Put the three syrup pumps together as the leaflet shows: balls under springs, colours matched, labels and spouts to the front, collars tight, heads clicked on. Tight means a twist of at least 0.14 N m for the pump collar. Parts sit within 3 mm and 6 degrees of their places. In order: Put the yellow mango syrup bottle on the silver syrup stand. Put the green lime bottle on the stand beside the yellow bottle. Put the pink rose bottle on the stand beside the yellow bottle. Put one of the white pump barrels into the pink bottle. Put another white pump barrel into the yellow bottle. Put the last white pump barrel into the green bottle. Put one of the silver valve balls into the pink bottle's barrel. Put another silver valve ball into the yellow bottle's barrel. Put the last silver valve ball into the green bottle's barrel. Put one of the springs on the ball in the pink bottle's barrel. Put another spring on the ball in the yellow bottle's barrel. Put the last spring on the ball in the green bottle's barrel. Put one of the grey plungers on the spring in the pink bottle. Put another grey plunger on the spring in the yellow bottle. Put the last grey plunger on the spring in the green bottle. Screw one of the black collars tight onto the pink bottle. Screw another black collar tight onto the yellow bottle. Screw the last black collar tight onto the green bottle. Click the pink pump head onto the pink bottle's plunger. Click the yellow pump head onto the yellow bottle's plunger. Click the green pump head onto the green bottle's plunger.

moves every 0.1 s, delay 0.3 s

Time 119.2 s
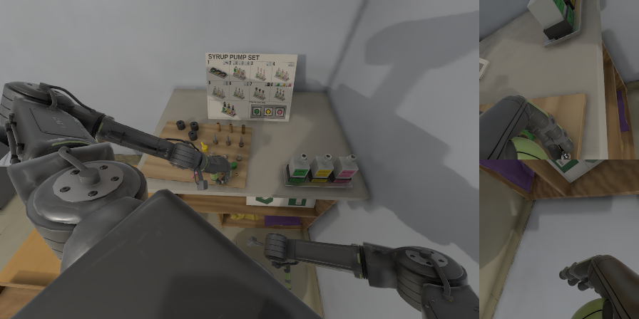C554 R549681263523575438559540570096t515488623i521606624m504606625r487607622l472604602e585595253 L483648335498600499411498455005t515464625i524445626m506445625r490460562l478461557e400554320 E537553

L522461501500497500500
L535461502500496500500
L545465504500496500500i499504499l501499499
L550469505500495500500
L552473505500495500500
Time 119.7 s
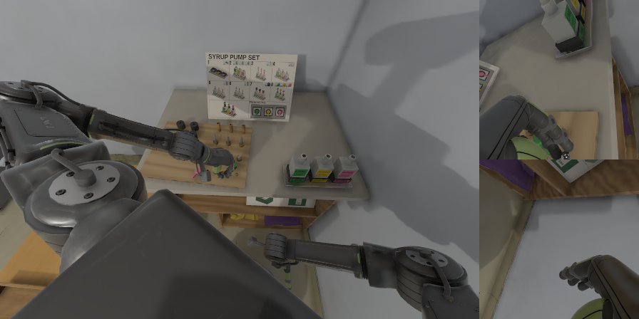C554 R550681263523575438559540570096t515488623i521606624m504606625r487607622l472604602e586595253 L488635336498600499413498452005t515464625i524445626m506445625r490460562l478461556e399552319 E537553

L553476505501495499500e550499534
L554477506501495499500
L555480506501495500500
L556483505500495500500
L557485505500495499500
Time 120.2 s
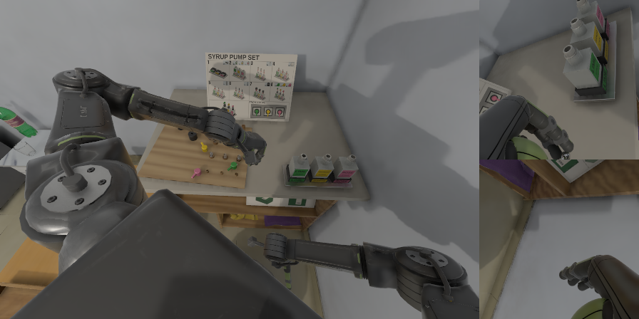C554 R549681263523575438559540570096t515488623i521606624m504606625r487607622l472604602e585595253 L514619339499600499417499444004t515465625i524445626m506445625r490459562l479460556e420554336 E537553

L555489505501495499500
L547495504501495499500e549499505
L536502503501495499500e540500501
L521508502501496500500
L508512500
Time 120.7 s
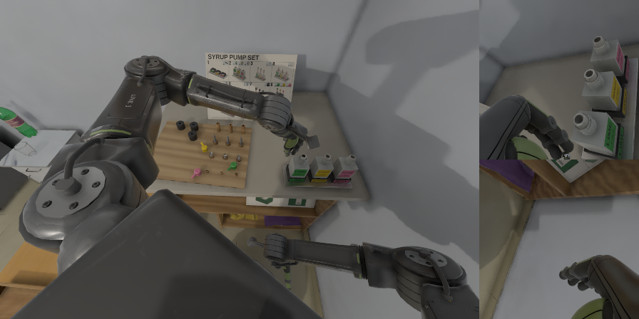C554 R549682263523575438559540570096t515488623i521606624m504606625r487607622l472604602e585595253 L542611342499600499422499437004t515465625i524445626m506445625r490459562l479460556e451553346 E537553

L501508500
hold
L500499498500500499500
hold
hold
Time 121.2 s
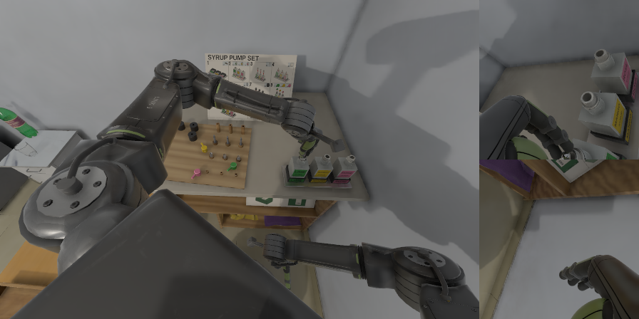C554 R549682263523575438559540570096t515488623i521606624m504606625r487607622l472604602e584595253 L555615344499600500427499432004t515465625i524445626m506445625r490459562l479460556e462555346 E537553

L501500498
hold
L501500498
hold
hold
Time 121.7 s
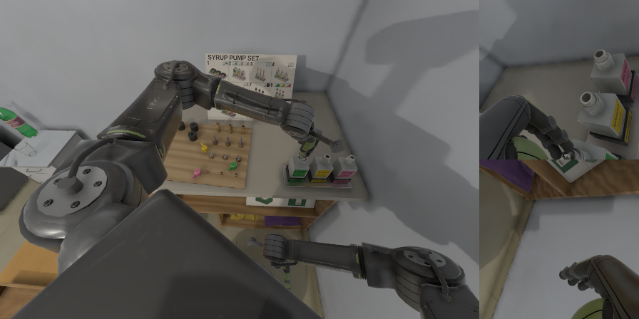C554 R549682263523575438559540570096t515488623i521606624m504606625r487607622l472604602e584595253 L555616344500600500427500432004t515465625i524445626m506445625r490459562l479460556e462556346 E537553

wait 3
L500498498
hold
L500499498
hold
hold
L500498498t501497499i500503499m501500500
Lt500499500i500501500m501500500
L500497499t500501500i500499500m500499500
L500497499t500503500i500497500m499497500
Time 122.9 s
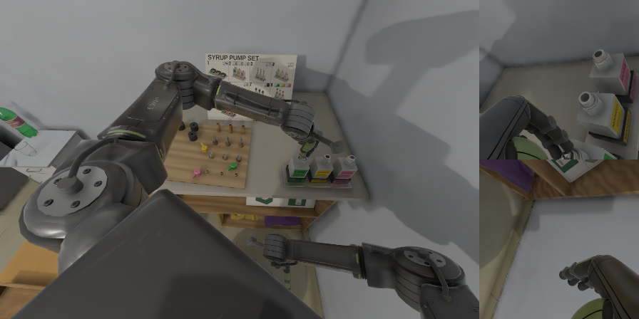C554 R549682263523575438559540570096t515488623i521606624m504606625r487607622l472604602e584595253 L556616343500600500427500432004t515465625i524445626m506445625r490459562l479460555e463556346 E537553

L500497499t500505500i500494500m500495500
L499495499t500510500i499486499m500488500r500500502l500500502
L494490500500502500500t500507500i500489499m500490500l500501502
L486487503500504500500i500493499r500500502l500501503
L471491509500506500500t501501500r500500502l500500502
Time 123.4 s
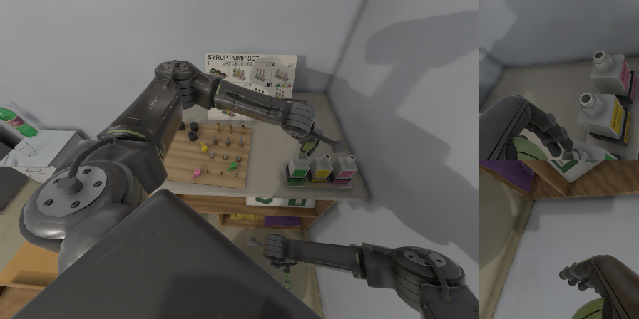C554 R549682263523575438559540570096t515488623i521606624m504606625r487607622l472604602e584595253 L556615343500600500427500432013t514469625i524441626m506441625r490459562l479460556e463556346 E537553

L457498513500508500500r500500502l500500502
L448506517500509500500r500500502
L444512518500509500500e440498486
L444517518500508500500i500501500
L446520517500508500500
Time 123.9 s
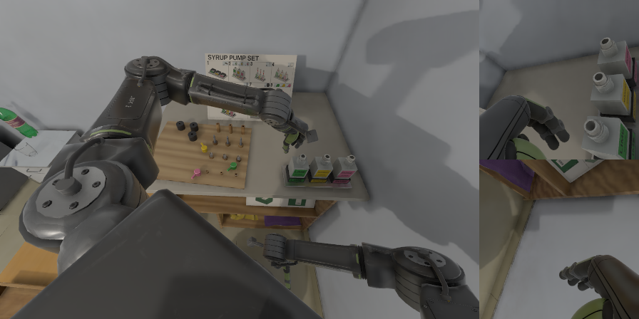C554 R549682263523575438559540570096t515488623i521606624m504606625r487607622l472604602e584595253 L541612348500600500420500440028t515475625i524432625m506432625r490460565l479461559e448554346 E537553

L448525517500508500500
L450530517500508500500
L458533514501508500500
L468535510501507500500
L482531505500504500500
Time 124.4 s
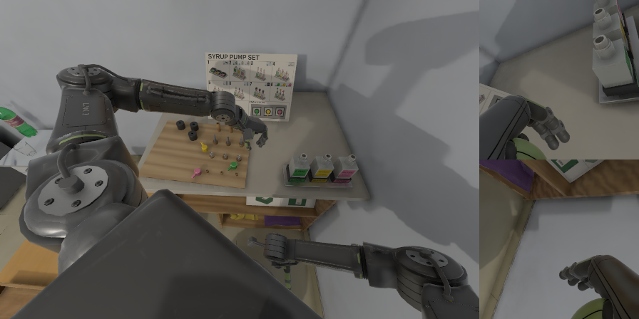C554 R549681263523575438559540570096t515488623i521606624m504606625r487607622l472604602e585595253 L511623359500600500411500453027t515475625i524433625m506432625r490460566l478461560e419553335 E537553

L494523502500502500500
L500512499
hold
hold
hold
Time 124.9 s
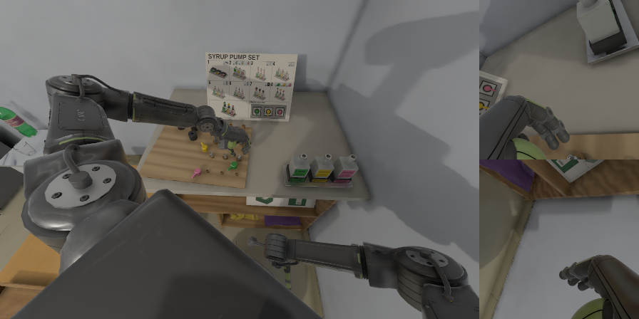C554 R549681263523575438559540570096t515488623i521606624m504606625r487607622l472604602e585595253 L499639363500600500408500462027t515475625i524433625m506432625r490460566l478461560e413556331 E537553

L500502500t500494499i500504500m500505500
L499507501
L499509500t500494500i500504500
L500508499i500504500m500505500e506500504
L500506499t500497500i500504500
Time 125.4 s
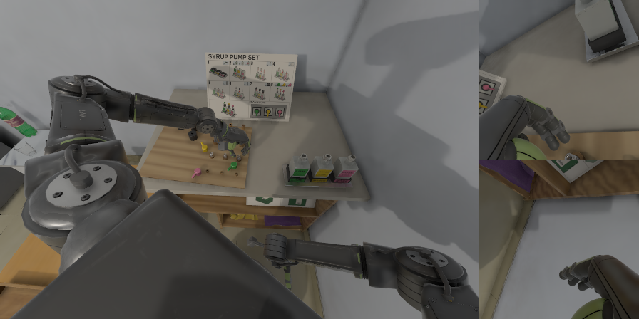C554 R549681263523575438559540570096t515488623i521606624m504606625r487607622l472604602e585595253 L499641363500600500408500462023t515472624i524434625m506434625r490460566l478461560e413556331 E537553

L500503499t500496500i500505500m500505500
Lt500495500i500505500m500505500
Li500505500m500505500
L501499499t500495500i500505500m500505500
Lt500498499i500501499m500501499
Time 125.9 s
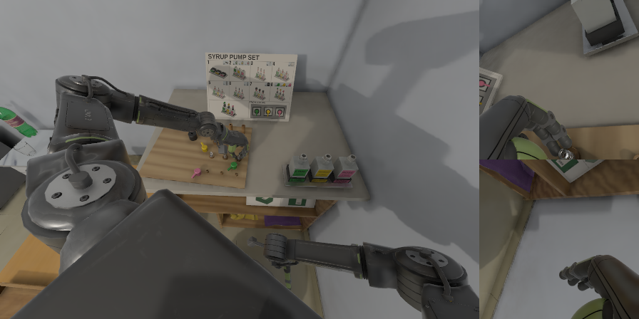C554 R549681263523575438559540570096t515488623i521606624m504606625r487607622l472604602e585595253 L499645363500600500408500462010t515466624i524441625m506441625r490460566l478461560e415557332 E537553

Lt500493498i499502499m500502499r500500499l500500499
Lr500500497l501500497
L500497498t500493498i499503499m500503499
L501487498r500500497
L506475497500499500500r500500497l500500498
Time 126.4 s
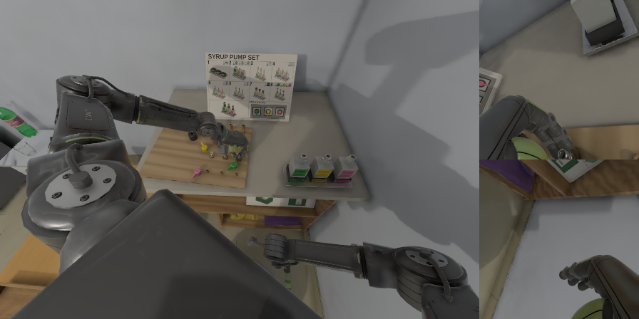C554 R549681263523575438559540570096t515488623i521606624m504606625r487607622l472604602e585595253 L499645364500600500408500462006t515464625i524443625m506444625r490460566l478461559e415557333 E537553

L520465494500497500500
L534460491500495500500
L546460489500495500500r500499498l500499498
L552463487500495501500
L556467486500495501500
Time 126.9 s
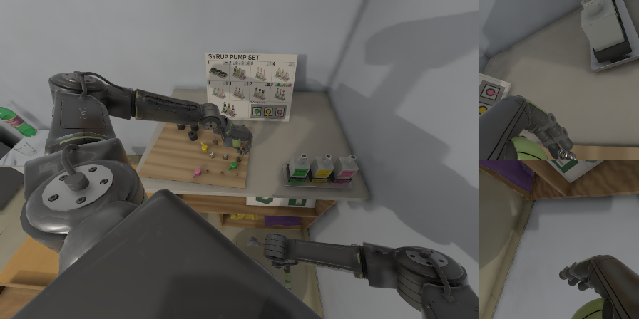C554 R549681263523575438559540570096t515488623i521606624m504606625r487607622l472604602e585595253 L503636363500600500408500460005t515463624i524443625m506444626r490460561l479461556e414555332 E537553

L557470486500495500500e549495520
L558472486500495500500e554492518
L559474486500495500500e558491514
L559478485500495500500e560492510
L561477486501495499500e563492505
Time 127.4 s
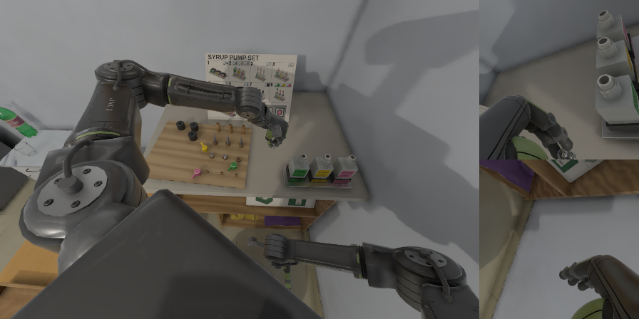C554 R549682263523575438559540570096t515488623i521606624m504606625r487607622l472604602e585596253 L534616356500600500413500450005t515463624i524443625m506444626r490459559l479460554e434555342 E537553

L561481485501495500500
L562481485501494500500
L562488485500494500500
L562492485500494499500e563497481
L556502486501494500500
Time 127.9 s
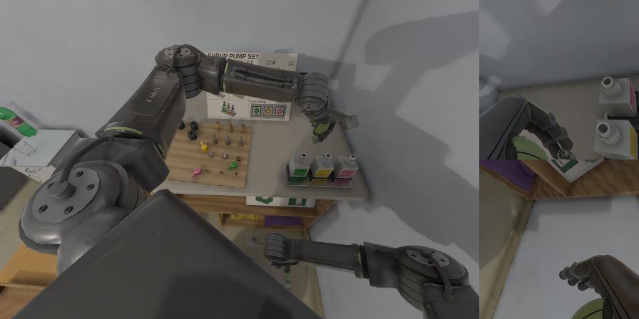C554 R549681263523575438559540570096t515488623i521606624m504606625r487607622l472604602e585595253 L567603349500600500419500442005t515463624i524443625m506444626r490459559l479460554e467548346 E537553

L546510489501494500500
L527519493
L510519498501498499500
L500513500
hold
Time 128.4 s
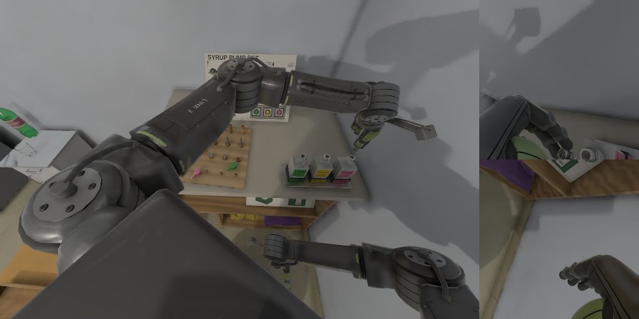C554 R549682263523575438559540570096t515488623i521606624m504606625r487607622l472604602e584595253 L596605342499600500426499433005t515463624i524443625m506444626r490459559l479460554e499550336 E537553

hold
hold
hold
hold
L499499500t501495498m500504498
hold
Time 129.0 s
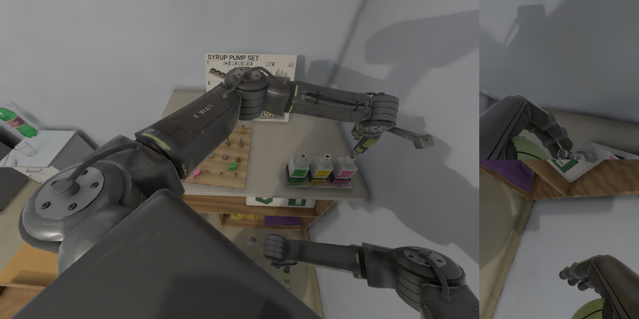C554 R549682263523575438559540570096t515488623i521606624m504606625r487607622l472604602e584595253 L597609342500600500427500432005t515463624i524443625m506444626r490459559l479460554e502553334 E537553

L499499500
hold
hold
hold
L499500499500500499500
L498503499501500498500
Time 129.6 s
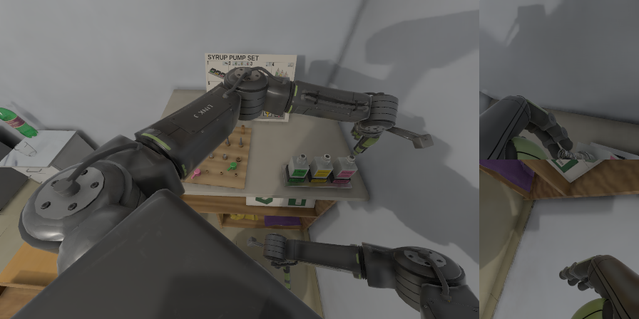C554 R549682263523575438559540570096t515488623i521606624m504606625r487607622l472604602e584595253 L597609342500600500427500432005t516464624i524443625m506444625r490459559l479460554e502553334 E537553

L498504499
L499504499
L500503500
L499503500
L499502500
L499502500
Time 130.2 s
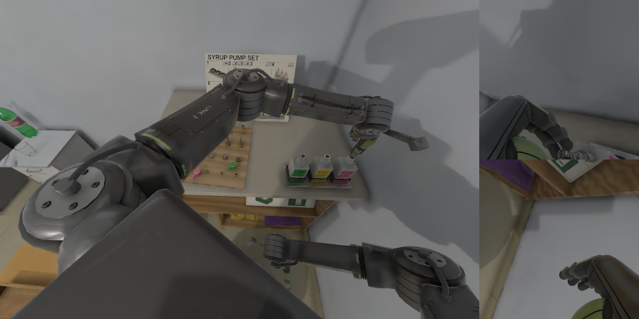C554 R549682263523575438559540570096t515488623i521606624m504606625r487607622l472604602e584595253 L597611342502600501427502432005t516464624i524443625m506444625r490459559l479460554e501555334 E537553

L499502499
L499503499
L500503499
L500503499
L499502499
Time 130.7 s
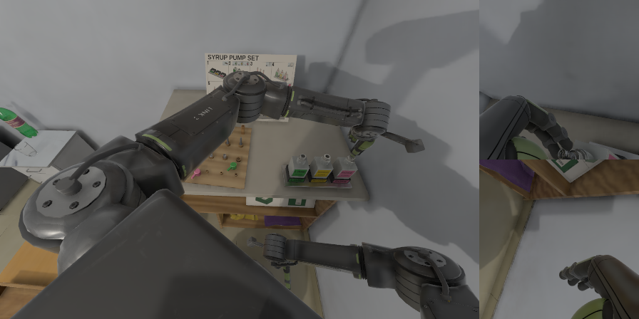C554 R549682263523575438559540570096t515488623i521606624m504606625r487607622l472604602e584595253 L597613343502600501427502432005t516464624i524443625m506445625r490459559l479460554e501556334 E537553

hold
L499499499
Lt499494499
hold
hold
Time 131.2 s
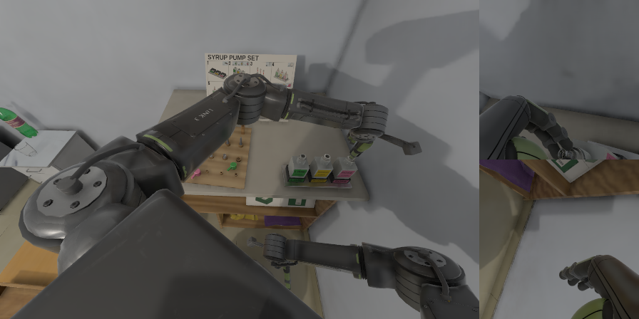C554 R549682263523575438559540570096t515488623i521606624m504606625r487607622l472604602e584595253 L597615343502600501427502432005t516464624i524443625m506445625r490459559l479460554e501557334 E537553

Lt500497499i500501500m500502499
L499498499t500500499i500499500m500501500
L499497499t500502500i500498500m500498500
Lt500504500i500496500m500496500
L500496499t500510500i500490500m500488500r500500502l500500501
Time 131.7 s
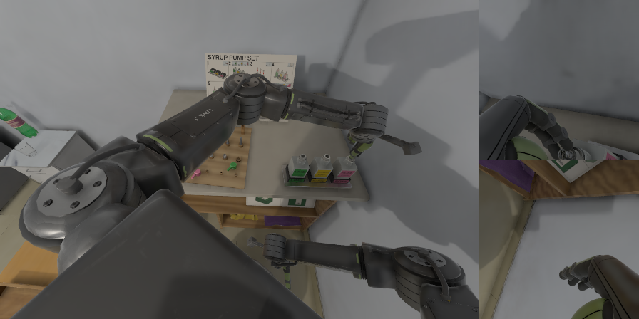C554 R549682263523575438559540570096t515488623i521606624m504606625r487607622l472604602e584595253 L597615343502600501427502432005t515464625i524443625m506444625r490459559l479460554e501557334 E537553

L499495499m500489500l500501503
L493490500500499500500t500506500l500501504e495492504
L484487502500497500500r500500502l500501504
L469487506500496500500
L454489509500496500500r499500502
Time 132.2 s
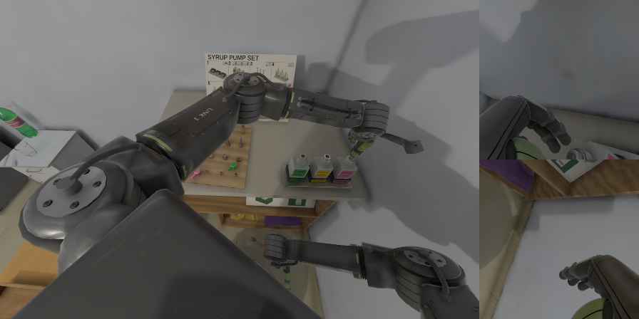C554 R549682263523575438559540570096t515488623i521606624m504606625r487607622l472604602e584595253 L597614343502600501427502432023t515472624i524434625m506434625r491459561l478460555e501556334 E537553

L443494511500496501500r499500502l501500501e452493520
L439498511499495501500e448495517
L438501511499495500500r500500502e445499513
L438503511500496501500e443500509
L438504511500496501500e443501504
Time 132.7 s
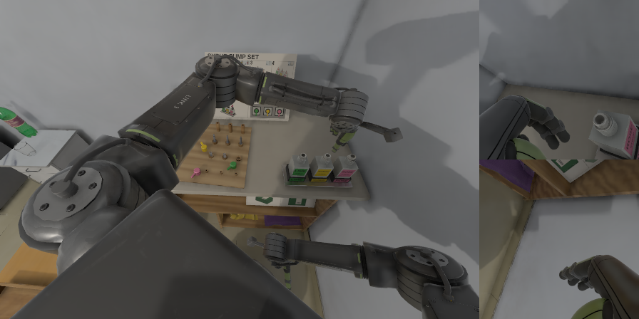C554 R549681263523575438559540570096t515488623i521606624m504606625r487607622l472604602e584595253 L578608347502600502431502427027t515474625i524432625m506432625r490459563l478461559e484550343 E537553

L438506511499496501500r500501501e441500500
L438507511499496501500
L439509511500496501500
L440510511500496501500
L441512511500496501500
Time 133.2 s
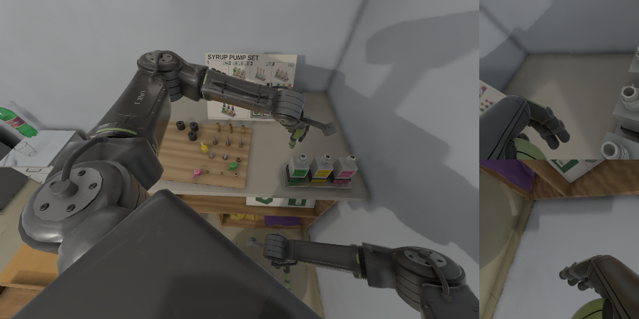C554 R549681263523575438559540570096t515488623i521606624m504606625r487607622l472604602e585595253 L545610353502600501438502422027t515474625i524432625m506432625r490459565l479461559e452550346 E537553

L441515511500496501500e447501476
L442517510500496501500e451499473
L444521510499496500500e458500472
L447526510500496500500
L455532508500495500500
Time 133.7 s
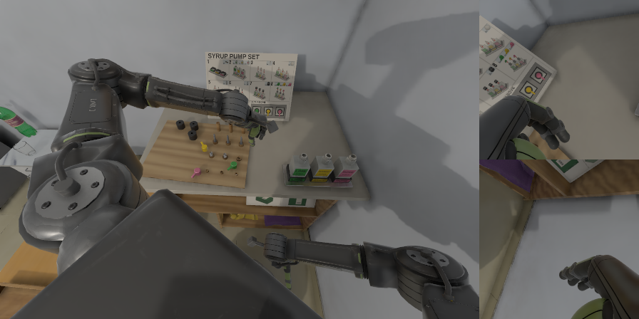C554 R549681263523575438559540570096t515488623i521606624m504606625r487607622l472604602e585595253 L512616360501600501444501417027t515474625i524432625m506432625r490460566l479461559e421552337 E537553

L467535506500496501500
L482531503500498501500
L494523500
L500511499500499500500
hold
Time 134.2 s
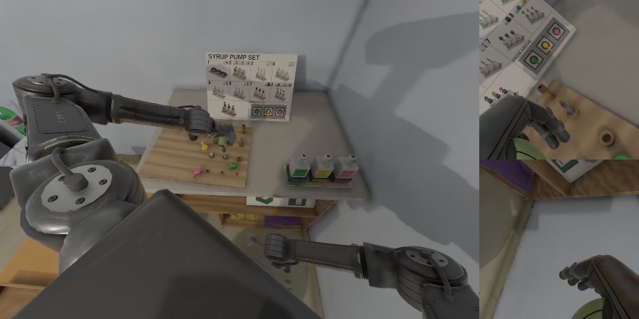C554 R550681263523575438559540570096t515488623i521606624m504606625r487607622l472604602e586595253 L486633366500600500450500413027t515474625i524432625m506432625r490460566l479461559e405553325 E537553

hold
hold
hold
hold
L501498499
hold
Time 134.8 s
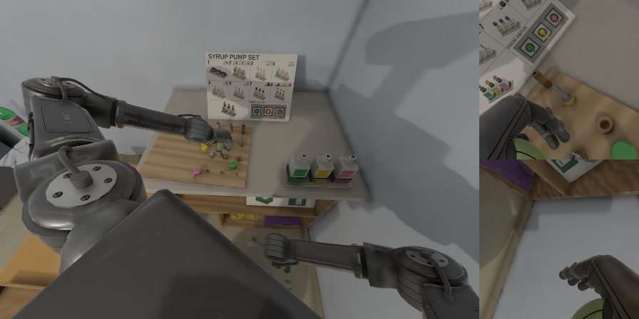C554 R549681263523575438559540570096t515488623i521606624m504606625r487607622l472604602e585595253 L484639366500600500451500413027t515474625i524432625m506432625r490460566l479461559e406554326 E537553

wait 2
L500503498t500494500i500505500m500505500
L500508498
L500510498i500505500m500505500
L501509498t500495500i500505500m500505500
L501507498t500495500i500505500m500505500
L500504499i500506500m500505500
